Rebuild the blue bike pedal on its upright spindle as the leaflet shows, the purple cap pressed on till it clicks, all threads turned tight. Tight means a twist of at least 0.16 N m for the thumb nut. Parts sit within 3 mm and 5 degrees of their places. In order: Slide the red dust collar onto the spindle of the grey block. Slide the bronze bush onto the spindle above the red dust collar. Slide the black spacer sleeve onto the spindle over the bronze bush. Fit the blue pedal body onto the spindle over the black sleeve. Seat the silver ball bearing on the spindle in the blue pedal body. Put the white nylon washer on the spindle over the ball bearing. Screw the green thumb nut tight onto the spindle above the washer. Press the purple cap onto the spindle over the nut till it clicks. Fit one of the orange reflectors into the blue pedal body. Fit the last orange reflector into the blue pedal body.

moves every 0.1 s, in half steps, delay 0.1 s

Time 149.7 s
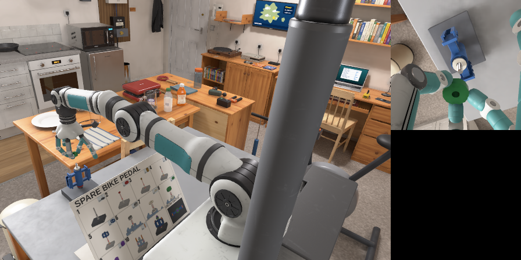C528 R382664485500600500455500411025t500480647i589471645m513517646r488517646l411471645e463590423

R513522493
R511528493502500500500
R509526495
R506514497
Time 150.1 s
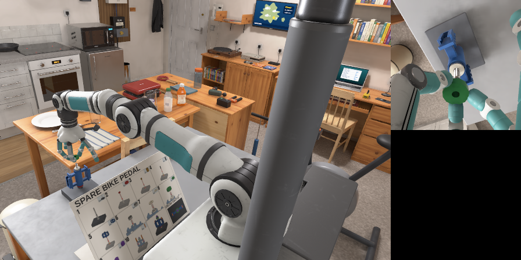C528 R384668484500600500455500411025t500480647i589471645m513517646r488517646l411471645e463587422

Rm495495497r505494497
R504498500
hold
hold
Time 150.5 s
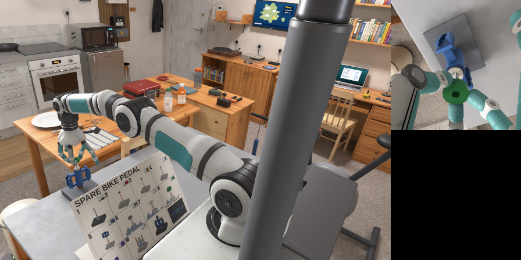C528 R384671484500600500455501411025t500480647i589471645m512517646r488517647l411471645e463586422

R504500500
R502506500
R502508500
R504506498500504500500
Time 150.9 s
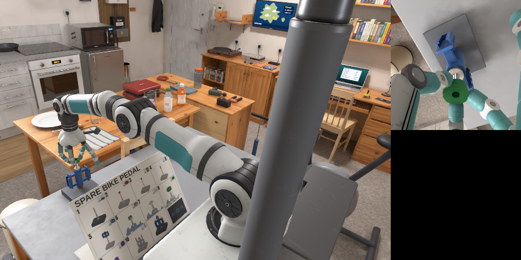C528 R384672484500600500455501411025t500481646i589471645m512517646r488517647l411471645e463588422

R506504499500520500500
R504502498500540500500
R504500498500550500500
R504500498500552500500
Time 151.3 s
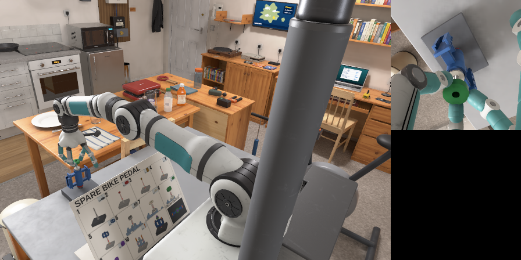C528 R384673484501600500442501419025t500481646i589471645m512517646r488517647l411471645e463589422

R504500498500552500500
R504500498500546500500
R504498498500528500500
R504496500500510500500
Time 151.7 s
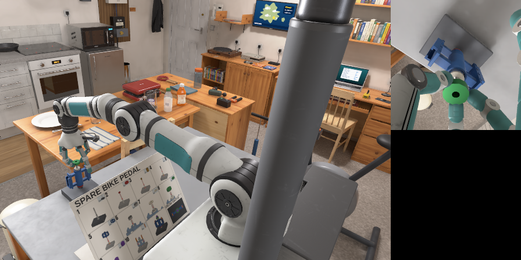C528 R384674483501600500416501446025t500481646i589471645m512517646r488517647l411471645e463589422

hold
hold
R506508499
R506516499
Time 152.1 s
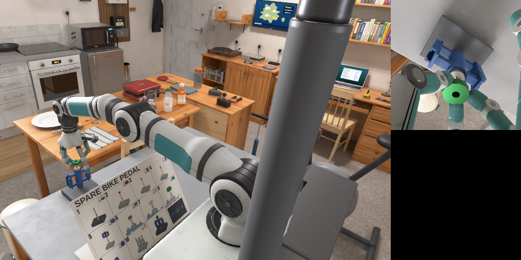C528 R384673484501600500414501450025t500481646i589471645m512517646r488517647l411471645e463590423

R504518498
R504512500
R504506498
Rm496493497r505492496
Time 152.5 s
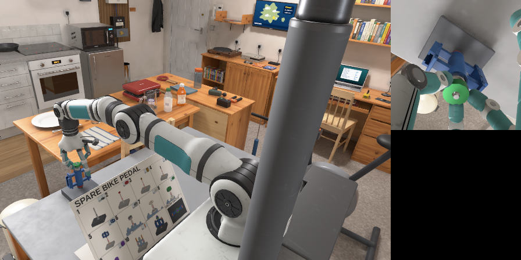C528 R384677484501600500414501449025t500481646i589471645m512518647r488518647l411471645e463592423

hold
hold
R504498498500516502500t500510495m495492496r505491495
R504498498500536502500r506491495
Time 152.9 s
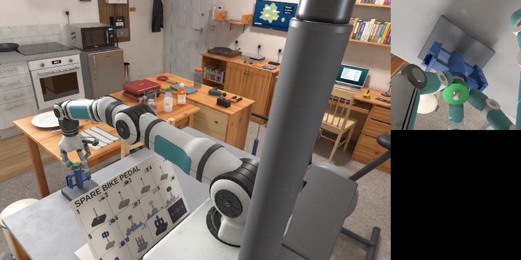C528 R384677483501600500413501451025t500481646i589471645m513517647r488517647l411471645e463592423

R504500498500566500500m494493495
R504500498500592500500r505491495
R504498498500604500500
R504498498500606500500m494493496
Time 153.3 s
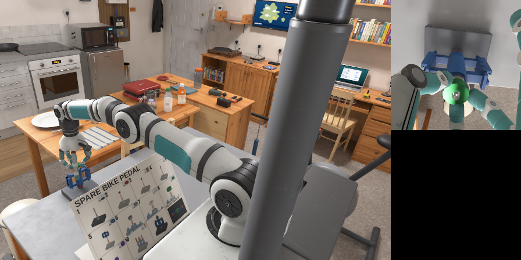C528 R384677483500600500400500503025t500481646i589471645m513517646r489517646l411471645e463591423

R504498498500606500500
R504498500500606500500
R504498500500606500500
R504498500502606502500
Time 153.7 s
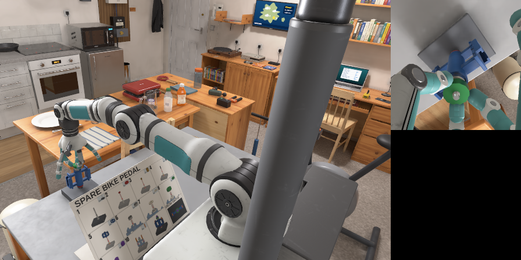C528 R384677483501600500432501573025t500481646i589471645m513517646r489517646l411471645e463592423

R504498498502606502500
R504498498500606500500
R504500500500606500500
R504498500500606500500
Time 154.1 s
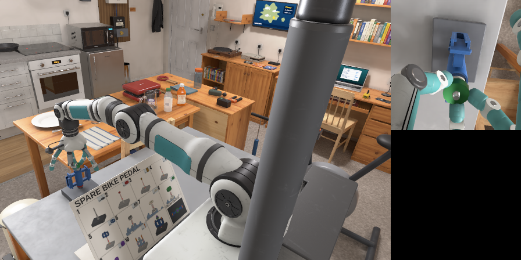C528 R384677483501600500504500600025t500481647i589471645m513517646r489517646l411471645e463591423

R506498499500608500500
R506500501500608500500t500511494m493494496r503491496
R504498500500606500500
R506498499502606500500
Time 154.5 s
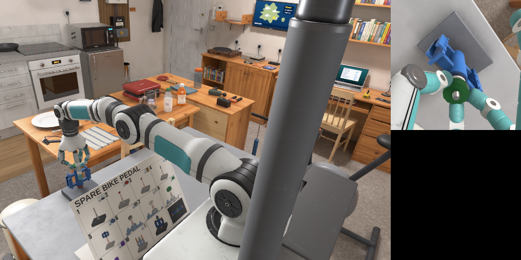C528 R384677483501600500574500567025t500480646i589471645m513517646r489517646l411471645e463592423

R506498499502606500500
R506498499500606500500
R506500499500606500500
R506500499500600500500
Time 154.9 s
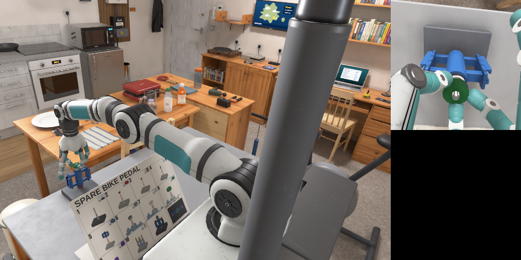C528 R384677483500600500600500495025t500480646i589471645m512517646r488517646l411471645e463592423

R504498498500562500500
R504498498500522500500
hold
hold
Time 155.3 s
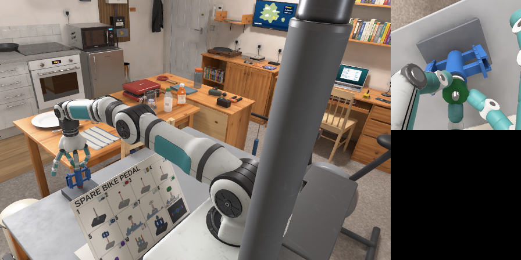C528 R384677484500600500591500458025t500480646i589471645m512517646r488516646l411471645e463592423

R506498499500500500500t500510495m496494497
Rt499500500m502502501r498500500
Rt500474507i498501501m515521507r485520507l502501501
Rt500449506i497501501m529540506r468544505l503501501
Rt500440500m533545501r468546501l503501501
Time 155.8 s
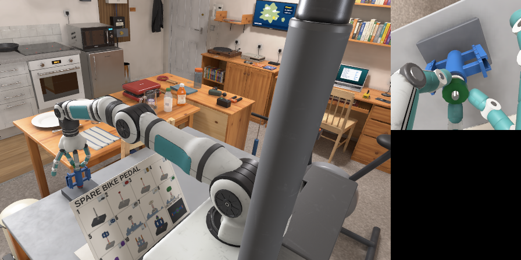C528 R384677483500600500591499458036t500474649i589471645m516521649r484520648l411471645e463591423

Rt500458494i498501501m524533496r477533496
Rt500477493m516522493r485521493
hold
hold
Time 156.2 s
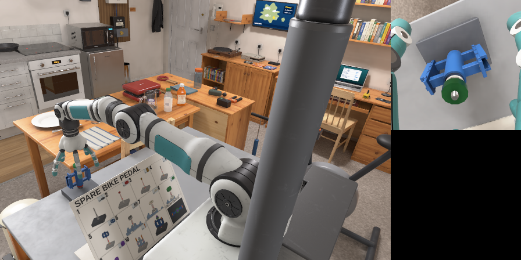C528 R384677483501600500591499458151t500414648i586472646m548567650r451566649l414472646e463592423

hold
R504500498500484500500t500505500i498501500m500500499r501499499l502501500
R504500498500464500500t500511500i495502500m497496500r503496500l505502500
R504500498500436500500t500512500i492502500m495494500r505493500l508503500
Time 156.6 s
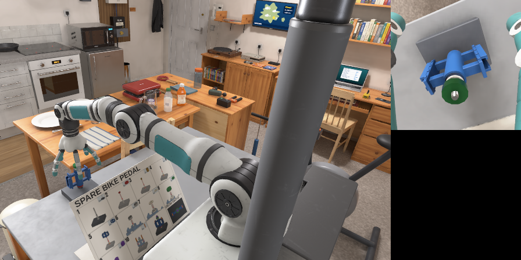C528 R384678483501600500593499462158t500411647i585473647m552572647r447572647l415472647e463592423

R504498500500412502500t500510500i491503500m494492500r506492500l509503500
R504498500500398502500t500506500i490503500m494492500r506492500l510503500
R504498498500396500500t500505500i490503500m494492500r506492500l510503500
R504498498500396500500t500504500i490503500m494491500r506492500l510503500
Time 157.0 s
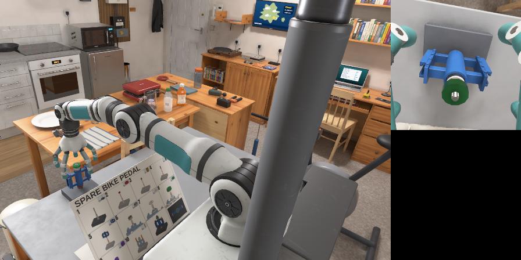C528 R384678484500600500599500511140t500424647i575476647m546564647r454564647l424476647e463591423

R502498498500396500500t500504500i489503500m494491500r507491500l511503500
R504496500500396500500t500505500i489504500m494491500r507491500l511503500
R504498498500396500500t500506500i489504500m494491500r507491500l511504500
R504498498500396500500t500507500i489504500m493491500r507491500l511504500
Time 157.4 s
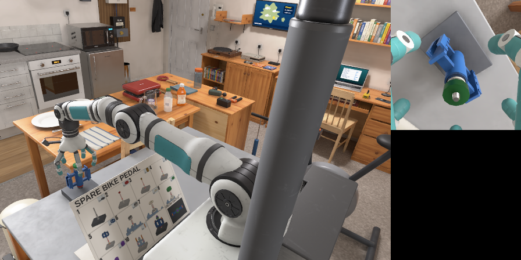C528 R384678483500600500563500578119t500430647i563479647m539554647r461554647l437479647e463592423

R504498498498396500500t500508500i489503500m493491500r507490500l511504500
R504498500498396500500t500509500i489503500m493491500r507490500l511504500
R504498500500396500500t500509500i489503500m493491500r507490500l511504500
R504496498500396500500t500509500i489504500m493490500r507490500l511504500
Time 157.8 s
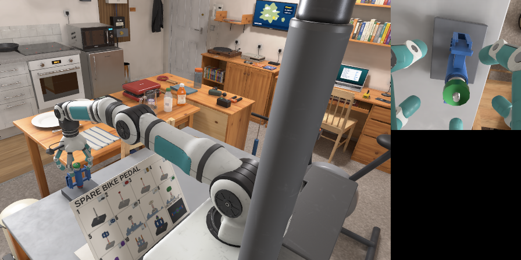C528 R384678483501600500480500598092t500441647i548484647m530542647r470541647l452484647e463593423

R504496498500396500500t500509500i489504500m493490500r507490500l511503500
R506498499500396500500t500510500i489504500m493490500r507491500l511503500
R504498498500398500500t500511500i489504500m493491500r506491500l511503500
R504498498500398500500t500511500i494502500m496495500r503495500l505502500
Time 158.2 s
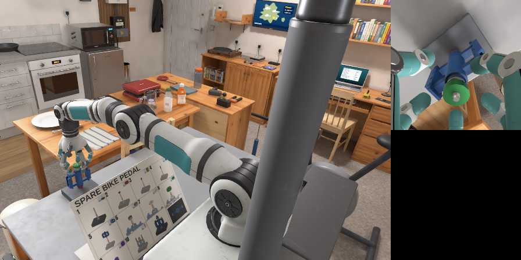C528 R384678483501600500417500556065t500452647i535489647m522530647r479530647l464488647e463592423

R504498498498396500500t500511500i495501500m497496500r502496500l505502500
R504496500498396500500t500511500
R504498500500396500500t500504498i493502497m495493497r505494497l507502497
R504498498500396502500t500501500i499500500m499499500r501500500l501500500
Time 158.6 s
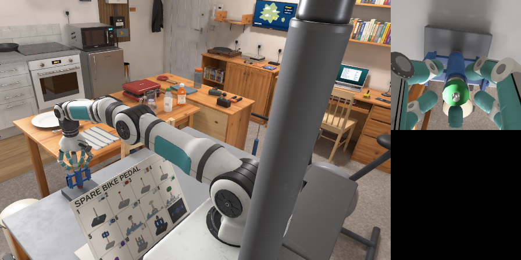C528 R384678483501600500401501483047t500466647i528491647m518525647r482524647l471491647e463593423

R504496498500396502500t500503500i501500500r500501500
R504498498500396500500t500506499i494502498m497495498r504495498l506502498
R504498498500396500500t500501500i501500500m501501500r499501500l499500500
R504498498500396500500t500500501
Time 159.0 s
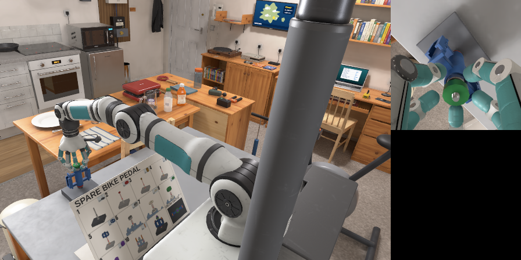C528 R384678483500600500442500419039t500471646i525491646m516522646r484522646l474492646e463592423

R504496500500396500500t500499501i504499501
R504498498500396500500
R504498498500426500500
R504498498500468502500
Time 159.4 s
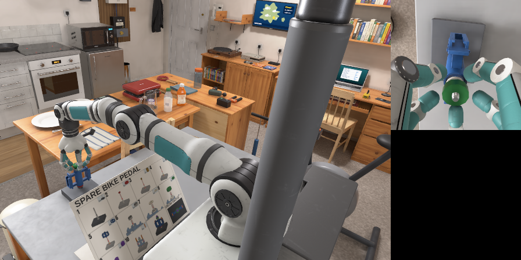C528 R384678483501600500515500401042t500471647i527491646m517523646r483523646l473491646e463592423

hold
R504498500500500500500
hold
R504498498
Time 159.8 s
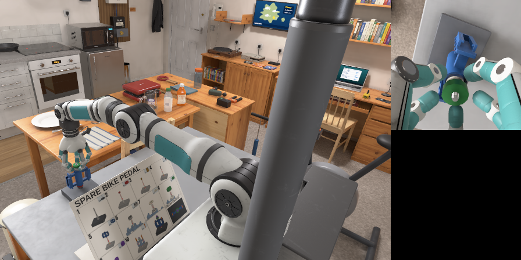C528 R384678483500600500529500404042t500471647i527491646m517523646r483523646l473491646e463592423

hold
hold
Rt500501499
Rt500505499i497501500m498497500r502498500l503501500
Rt500505500i496501500m497496500r502497500l504501500
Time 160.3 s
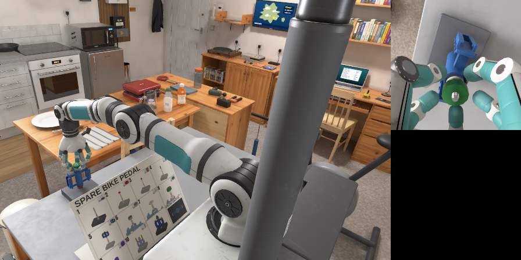C528 R384678483500600500529500404042t500471647i527491646m517523646r483523646l473491646e463592423

Rm497496500l504501500
Rt500504500i496501500m497496500r502497500l504501500
Rt500505500i496502500m497496500r502497500l504501500
Ri496502500m497496500r502497500l504501500
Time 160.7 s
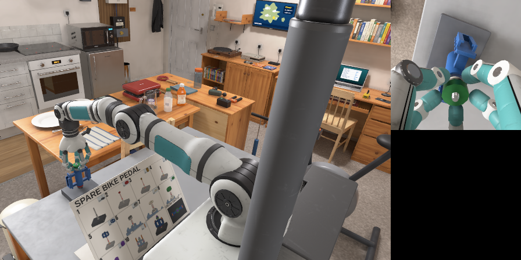C528 R384678483500600500529500404032t500476646i523492646m514519647r485520646l477493646e463592423

Rt500499500i496502500m497496500r502497500l504501500
Ri496501500m500500499r502497500l501500500
Rt500502499i499500500m498498499r500499500l502501499
Rt500507498i494502496m495493496r503495497l507503496
Rt500511496i488504493m491488493r507491494l513504493
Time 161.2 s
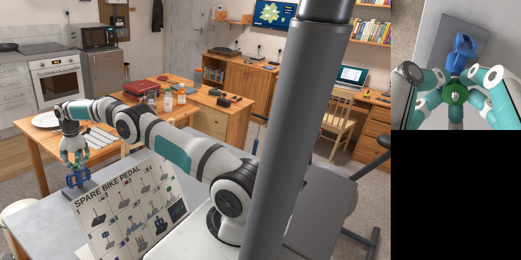C528 R384678483500600500529500404027t500478647i520493647m512517647r487518647l479493647e463592423

Rt500512494i485505491m490486491r509488492l516505491
R504496498500512500500i486504492l515505492
R504496498500528502500
R504496498500554502500i487504493m489487491l515504492
R504494498500582500500i487505493
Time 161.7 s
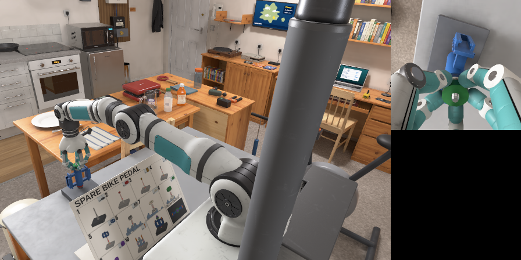C528 R384678483500600500520500402024t500480646i518493646m512515647r488517646l480495646e463591423

R504496498500600500500
R504496498500604500500
R504496498500604500500i487506493l515502492
R504496498500604500500
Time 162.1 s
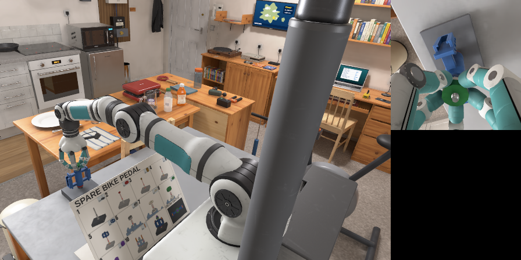C528 R384678483500600500454500411024t500480646i518494646m512515647r488517646l480495646e463591423

R504496500500604500500
R504496500500604500500
R504496500500606500500
R504496498500606500500
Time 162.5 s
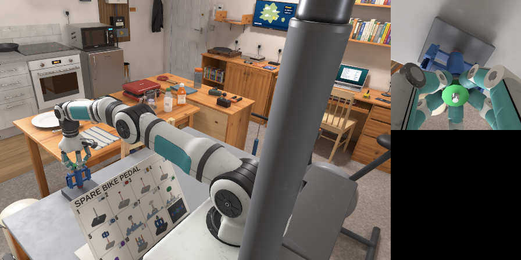C528 R384678483500600500405500469024t500480646i518494646m512516647r488517646l480494646e463592423

R504496498500604500500i487505493m488488491l515503493
R506496501500604500500
R506496501500604500500
R506496499500604500500
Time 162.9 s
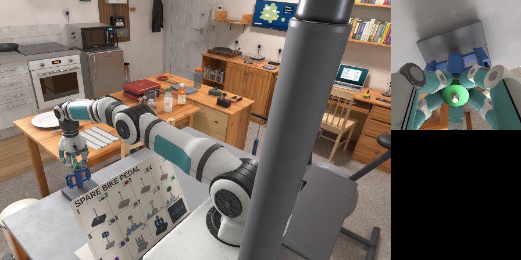C528 R384678483500600500407500536024t500480646i518494646m512516647r488517646l480494646e463592423

R506496499500604500500
R506496499500604500500
R506496499500606500500
R506496499500606500500
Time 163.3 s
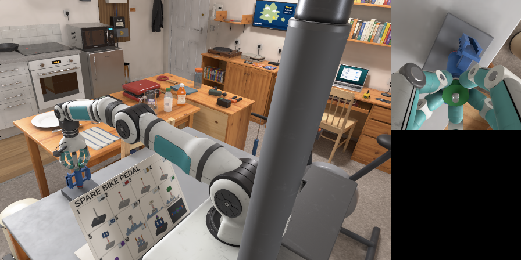C528 R384678483500600500467500594025t500480646i519495646m511516647r488517646l481494646e463592423

R506496499500604500500
R506496499500604500500
R506496499500604500500
R506496499500604500500
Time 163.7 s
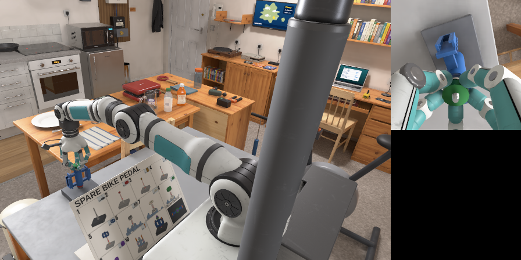C528 R384678483500600500543500590025t500480646i519495646m511516647r488517646l481494646e463592423

R506496499500604500500
R506496499500604500500i488504493m487487490r508490493
R506496499500604500500
R506496499500606500500
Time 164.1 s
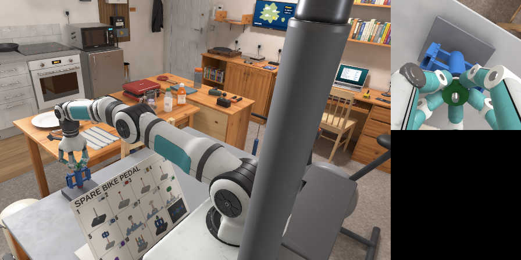C528 R384678484500600500590500543024t500480646i519494646m511516647r488517646l481494646e463592423

R504496498500606500500
R504496496500584500500
R504496496500544500500
hold
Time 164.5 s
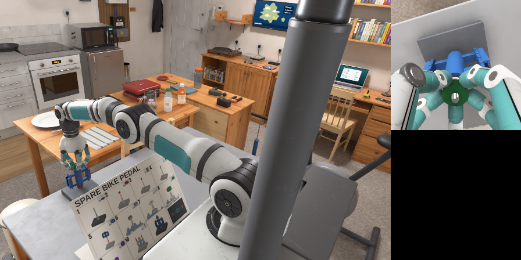C528 R384678484500600500595500469024t500480646i519494646m511516647r488517646l480494646e463592423

hold
Rt500509496i491503496m490489493r507492496l512503494
Rt500504499i496501499m496496498r503497499l505501498
Rt500499500i501500500m500501500r500500499l499500500
Rr500500499
Rt500499499i500500499m500501499r499501499
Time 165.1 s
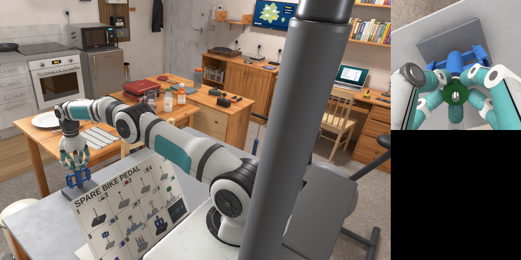C528 R384678483500600500591500458027t500478647i520494647m512517647r487517646l479493647e463591423

Ri500500499l499500499
Rt500498499i502499499m501502499r498502500l497499499
Rt500497500i503499499m501503500l497499500
Rt500498500m501502500r499501500
Ri501500500m502502500
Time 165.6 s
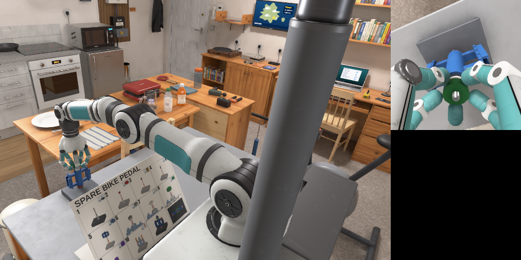C528 R384678483500600500591500458033t500475646i523493645m514520646r485519645l477492646e463592423

R504498500500498500500i501500501r500501501l499500500
R504498500500486500500
R506498501500470500500t500499500i501499501
R506496499500440500500r500501500
R504496498500412502500
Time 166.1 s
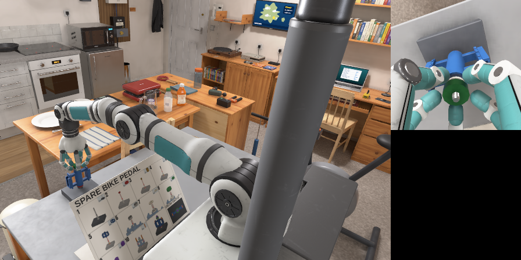C528 R384678483500600500595500469035t500475646i524492646m515521646r485520646l476492646e463592423

R502498498500398502500
R504498500500396500500
R504498498500396500500
R504498498500396500500
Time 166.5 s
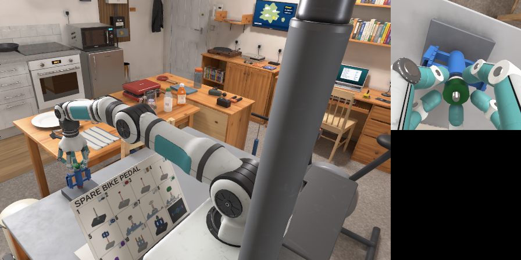C528 R384678483500600500593500538036t500474646i524492646m515521646r485521646l476492646e463592423

R504498498500396500500
R504498498500396500500
R504496500500396502500
R504496500500396502500
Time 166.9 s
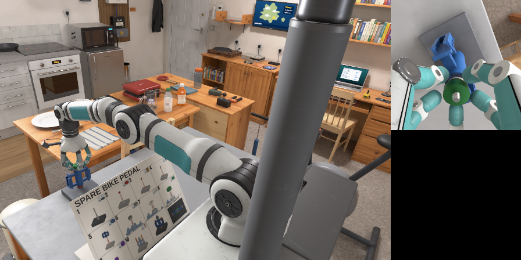C528 R384678483500600500540500592036t500474646i524492646m515521646r485521646l476492646e463592423

R506498499500396500500
R504498498500396500500
R504498498500396500500
R504498498500398500500
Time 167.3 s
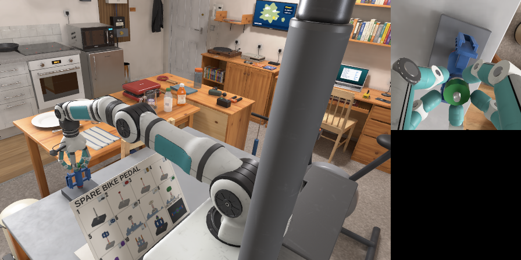C528 R384678483500600500464500593036t500474646i524492646m515521646r485521646l476492646e463591423

R504498498500398500500
R504498500500396500500
R504498500500396500500
R504498498500396500500
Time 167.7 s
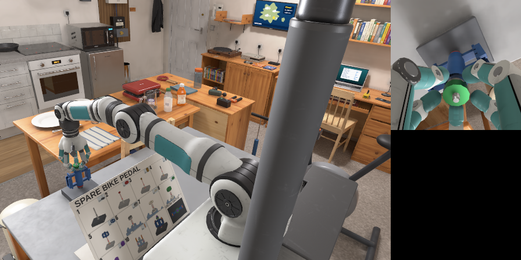C528 R384678483500600500409500542036t500474646i524492646m515521646r485521646l476492646e463592423

R504496498500396500500
R504496498500396500500
R504498498500396500500
R504498498500396500500
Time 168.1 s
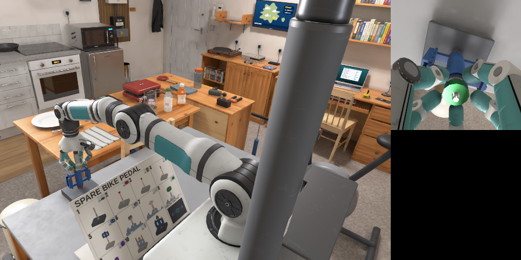C528 R384678483500600500406500467036t500474646i524492646m515521646r485521646l476492646e463592423

R504498500500396502500
R504498500500396502500
R504498498500396500500
R504496498500396500500
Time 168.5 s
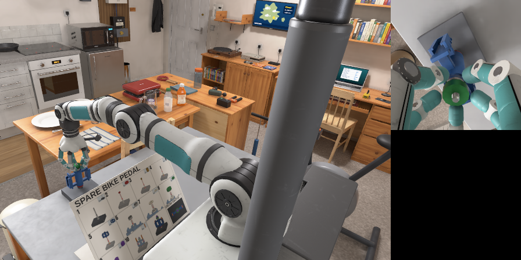C528 R384678483500600500447500415036t500474646i524492646m515521646r485521646l476492646e463592423

R504498498500396500500
R504498500500424500500
R504498498500464500500
hold
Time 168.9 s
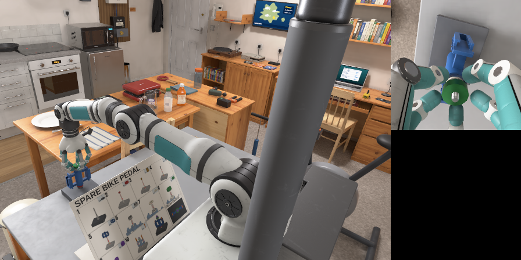C528 R384678483501600500524500403036t500474646i524492646m515521646r485521646l476492646e463592423

hold
Rr499500500
Rt500503500i497501500m498497500r501497500l503501500
Rt500504500i496502500r502496500l504501500
Ri495502500m497496500l504501500
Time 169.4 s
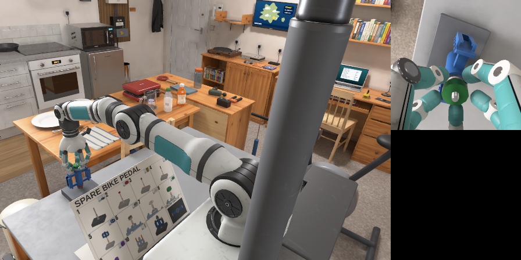C528 R384678483501600500528500404036t500474646i524492647m515521646r485521646l476492646e463592423

Rt500504500i495502500m497496500r503497500l504501500
Rt500504500i495501500m497496500r503497500l500499500
Rt500499500i500500499m497496500r503496500
Rt500502499i494502497m497496498r503496498l506502498
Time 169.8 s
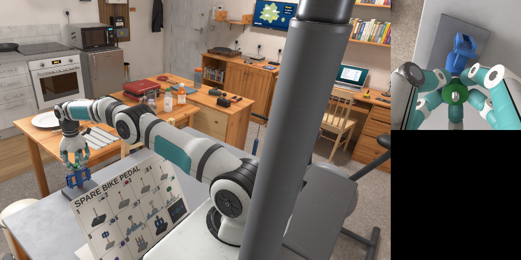C528 R384678483500600500528500404027t500478647i520494648m512517647r487517647l479493647e463592423

Rt500507496i489504494m494492494r506492494l512505494
Rt500512494i484505491m492488491r509488491l516506491
Rr508489492l515506492
R504496500500510502500t500510495
